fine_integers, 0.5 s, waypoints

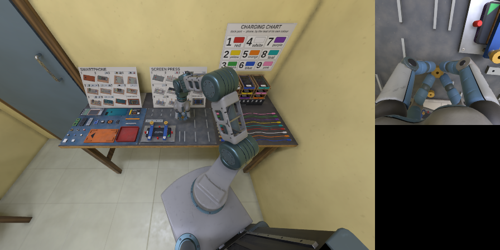R 541 -99 65, 0 0 -100, 91 41 0, 19, tips 0 -18 157, 18 0 157, 0 20 157, -20 0 157. Base. Head -27 52. Camera 7 129 717, 55 -28 -79, -45 -89 0
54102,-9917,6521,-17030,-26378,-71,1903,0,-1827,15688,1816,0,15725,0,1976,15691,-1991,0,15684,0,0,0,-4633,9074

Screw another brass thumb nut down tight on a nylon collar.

51343,-4675,8363,-3790,-31120,-12,405,0,-909,15253,299,0,14969,0,573,14971,-582,0,14953,15,0,-1,-4630,9073
